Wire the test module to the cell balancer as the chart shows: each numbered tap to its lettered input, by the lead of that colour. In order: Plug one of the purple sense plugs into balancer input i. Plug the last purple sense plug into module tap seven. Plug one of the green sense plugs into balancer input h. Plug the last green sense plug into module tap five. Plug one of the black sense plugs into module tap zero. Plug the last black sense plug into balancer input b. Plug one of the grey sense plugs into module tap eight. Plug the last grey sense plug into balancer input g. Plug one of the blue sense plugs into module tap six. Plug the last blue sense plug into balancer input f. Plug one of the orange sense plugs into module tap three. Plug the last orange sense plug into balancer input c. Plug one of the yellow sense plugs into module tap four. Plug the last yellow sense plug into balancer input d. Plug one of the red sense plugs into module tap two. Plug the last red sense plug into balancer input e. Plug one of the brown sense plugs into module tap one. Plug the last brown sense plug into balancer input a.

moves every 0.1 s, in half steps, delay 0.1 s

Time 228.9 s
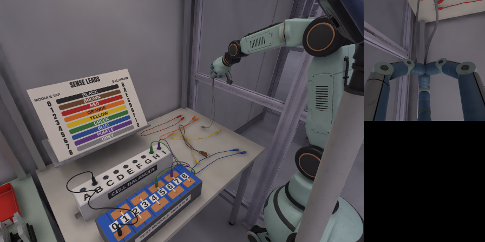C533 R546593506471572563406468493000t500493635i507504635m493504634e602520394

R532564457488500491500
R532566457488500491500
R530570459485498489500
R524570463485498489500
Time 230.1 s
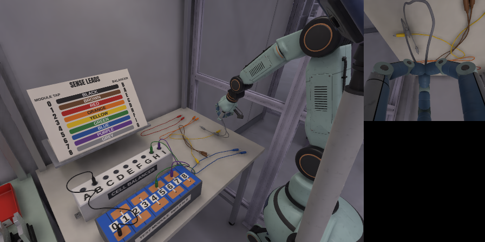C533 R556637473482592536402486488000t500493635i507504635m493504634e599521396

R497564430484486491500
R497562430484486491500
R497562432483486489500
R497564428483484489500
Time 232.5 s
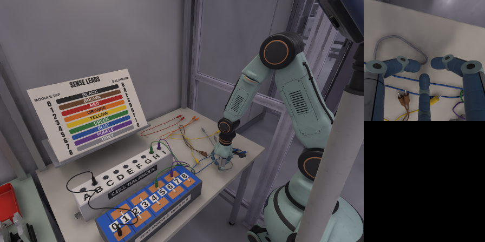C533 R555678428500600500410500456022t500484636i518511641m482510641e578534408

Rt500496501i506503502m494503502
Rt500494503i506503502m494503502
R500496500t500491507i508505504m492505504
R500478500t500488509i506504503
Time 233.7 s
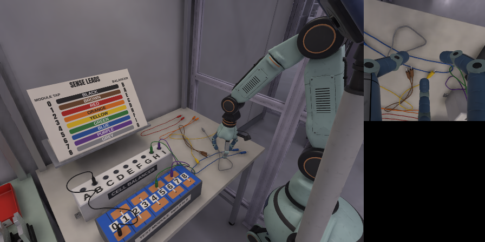C533 R555651427500600501410500456055t500464647i531518647m470518647e596521391

R500492500
hold
hold
Rt500510500i491495500m509495500
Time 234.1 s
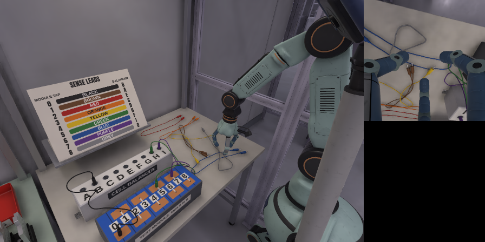C533 R555648427500600500410500456055t500464647i531518647m470518647e598520389

Rt500510503i492495501m508495501
Rt500520496i491495501m509495501
Rt500528486i491495500m509495500
Rt500527485i493496499
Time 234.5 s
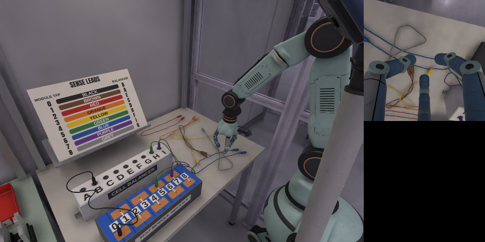C533 R555648428500600500410500456031t500481646i522513648m478513648e598520389

Rt500523483
Rt500518485
Rt500516486
Rt500514488
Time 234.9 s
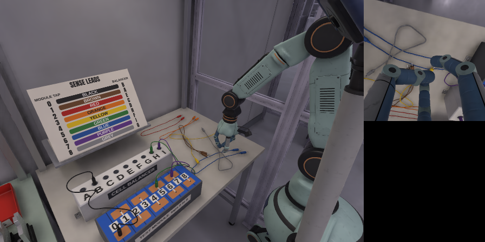C533 R555648428500600500410500456017t500511625i517510647m484510647e598520389

Rt500512485
Rt500510484
Rt500506488
R498498504
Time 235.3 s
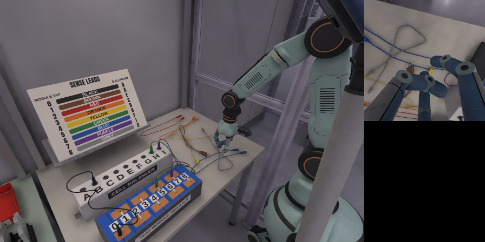C533 R555648428500600500410500456027t500527606i517510647m484510647e598520389

R497482520506502504500
R496466540514500505500
R493476564526482495500
R488498585535466480500
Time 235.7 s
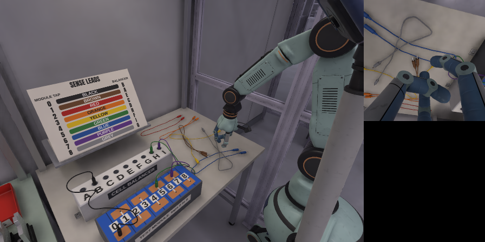C533 R554643434498600508411502455028t500528603i517510647m484510647e600519388

R484514585537458476500
R485520577535456474500
R489522567533456475500
R489524565533456477500
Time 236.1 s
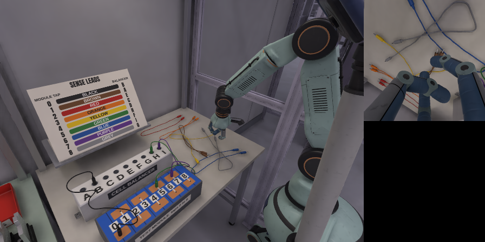C533 R552646453509594533432531434028t500528603i517510647m484510647e592522394

R489528567531454479500
R491530568529452479500
R493532570527450481500
R491536574523446483500
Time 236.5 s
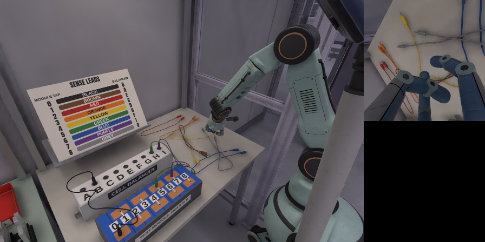C533 R550651468508583556464555424028t500528603i517510647m484510647e584528400

R490544585521444483500
R490552593519446485500
R488560595514448489500
R488562593510452492500
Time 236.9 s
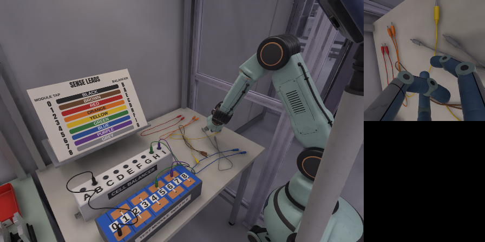C533 R547661488493574567502567426028t500528603i517510647m484510647e578536413

R491558572506468496500
R494550550502482498500
R497528524
R498510506
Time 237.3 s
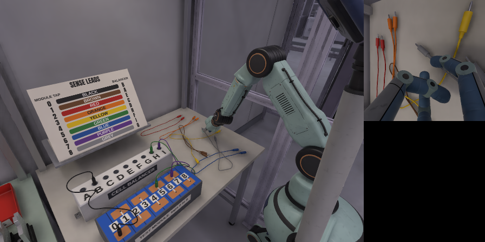C533 R545672502482573566520569430028t500528603i517510647m484510647e576548427

hold
hold
R497506514500498500500
R491512528
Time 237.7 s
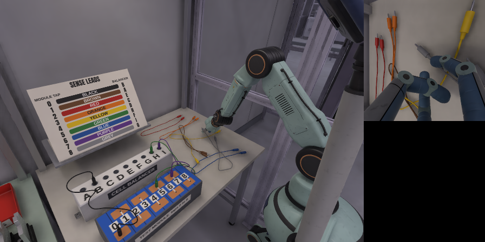C533 R545673502481572566520569430028t500528603i517510647m484510647e576549428

R490524536502498500500
R488532537502496500500
R491536526
R495530514500498502500
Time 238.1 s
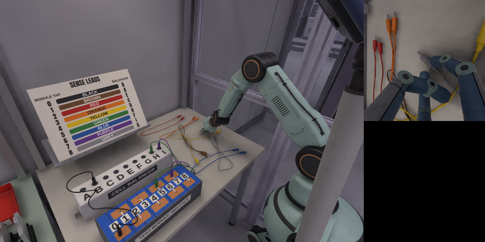C533 R542678510480572566521569431028t500528603i517510647m484510647e575555433

R498518506
R500506500500498500500m499501500
R500504500i501503501m498503500
Ri502505502m497506501
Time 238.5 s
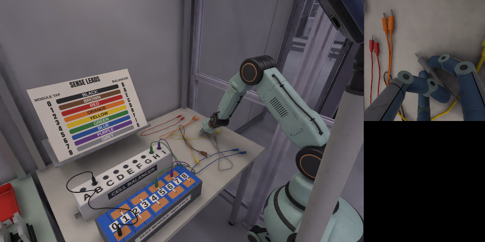C533 R542681511479572566522570432026t500528603i516508646m484507646e574559436

Ri492498501m509498500
Ri486494493m515493493
hold
Ri490498494m510497493
Ri491502497m509501496
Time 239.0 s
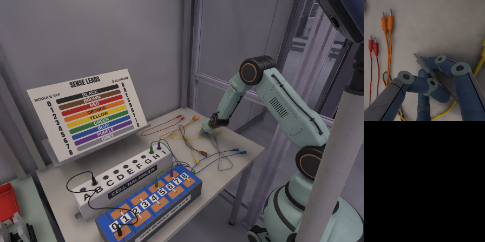C533 R542681511479572566522570432019t500528603i512504645m488504645e574559436

hold
Rt500500498
hold
hold
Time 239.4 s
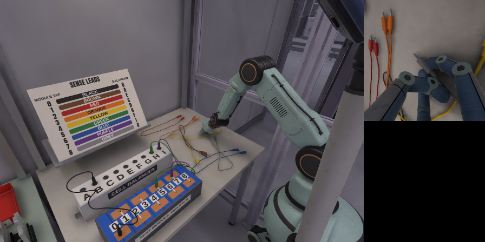C533 R542681511479572566522570432020t500528602i512506645m489505644e574559436

hold
R497476482500502502500
R492452460498506508500
R487442435495520522500
R482448415490534536500
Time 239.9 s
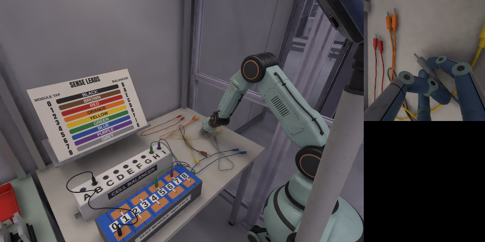C533 R541676507478571566519570431020t500528601i512506646m489505644e575554432

R482456413486542541500
R482464417484544541500
R485472423484542541500
R485476427486540541500
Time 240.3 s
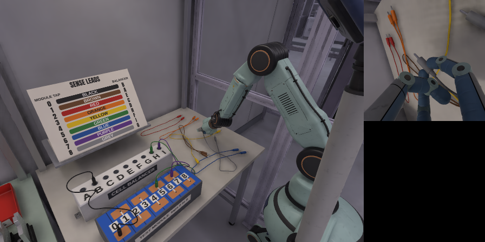C533 R537666489477571567478563425020t500528601i512506646m489505644e574543420

R485478429486542541500
R487478433486542539500
R487480433486540539500
R487482435488540539500
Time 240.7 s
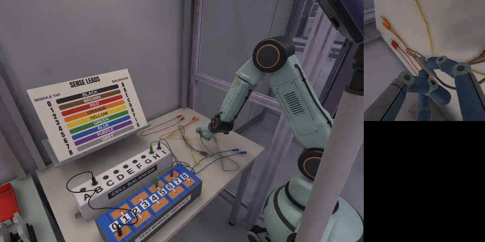C533 R534661473476570567439542433020t500528601i512506646m489505644e574537410

R485484433486540541500
R485486433486540541500
R487484435486540541500
R487486435486538541500
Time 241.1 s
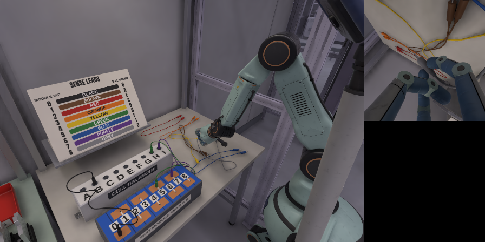C533 R531657458475569568413514453020t500528601i512506646m489505644e574533401

R487486435486538541500
R487486433486538543500
R487486431486538543500
R485486431484538541500
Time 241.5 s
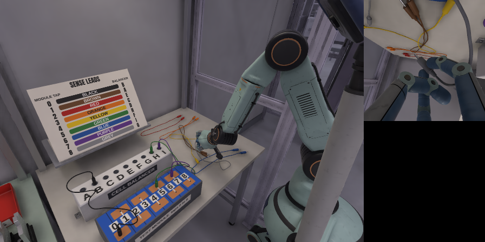C533 R528654443473568568404480481020t500528601i512506646m489505644e574530393

R485488429482538543500
R485488427484536543500
R485488423482534543500
R484490419482534543500
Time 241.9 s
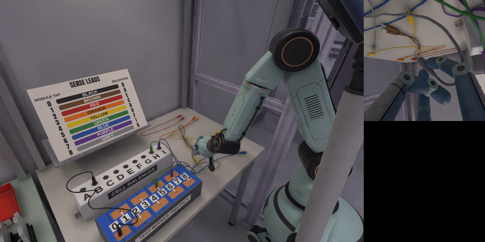C533 R525651428470566569414450512020t500528601i512506646m489505644e574528385

R484490413480536545500
R482492405478534545500
R479496395478532545500
R479502393478528541500
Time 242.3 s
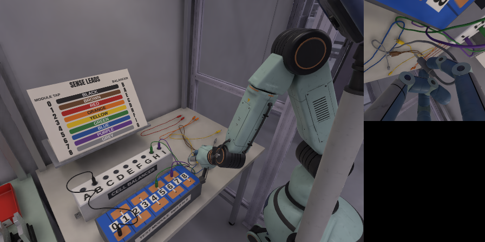C533 R521649408466566567442429540020t500528601i512506646m489505644e573527376

R482512411483518527500
R485522437491508512500
R493516468
R498506490
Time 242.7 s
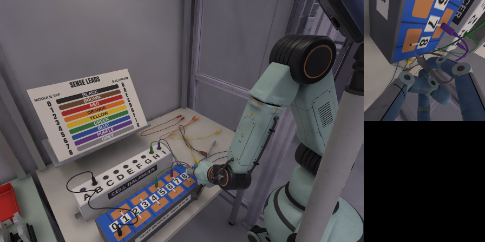C533 R517651389462565565465424555020t500528601i512506646m489505644e569530366

R500500500498498500500
hold
hold
hold
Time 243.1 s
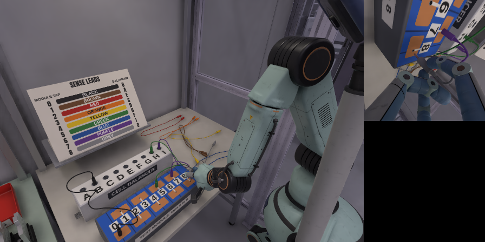C533 R516652388461566564465425556020t500528601i512506646m489505644e568530365

R496504502498502500500
R494506504
hold
hold
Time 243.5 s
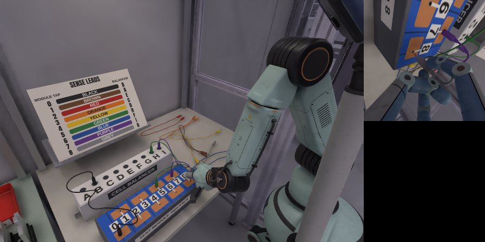C533 R516652389462566564466425557020t500528601i512506646m489505644e568531366

hold
R500502500
R500504500
R500508500
R500512500
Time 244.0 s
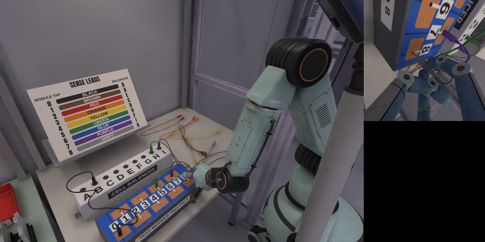C533 R516653389461566564466425557020t500528601i512506646m489505644e567531365

R500514500
R500514500
R500512500
R500510502
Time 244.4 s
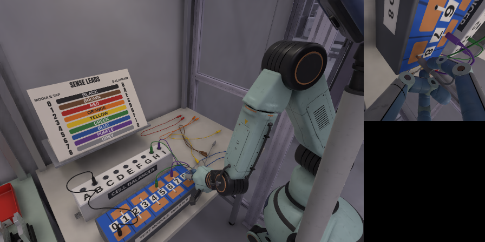C533 R516656389461566564466425557021t500528601i512507646m489507645e565533365

R500506502
hold
hold
Rt500500501i505503500m493504499
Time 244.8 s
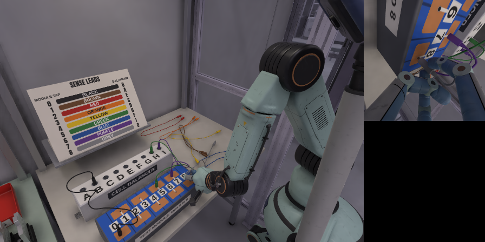C533 R516657389461566564466425557021t500528601i512508646m489507645e564533364

Ri508504500
Ri507504499m493504499
Rt500500501i504502500m494503501
Rt500500498i500500501m499500502
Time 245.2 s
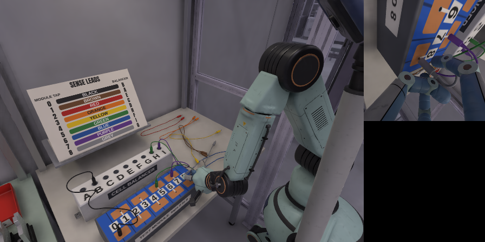C533 R516657389461566564466425557031t500528602i519511645m482511643e563533364

Ri498499501m501499502
Ri497498501m503498502
hold
hold
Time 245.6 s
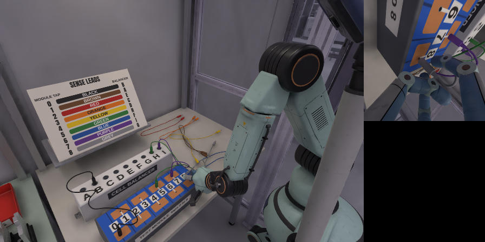C533 R516657389461566564466425557030t500528600i517510646m482510646e563533364

Rt500500501
R500496500t500500502
R500488500t500500502
R500482500t500500502
R498482502
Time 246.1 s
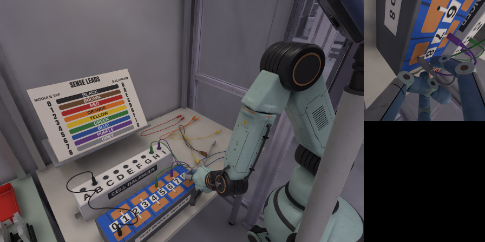C533 R516656389461566564466425557028t500528601i516509647m483510646e565533365

R498486502
hold
R500498500
hold
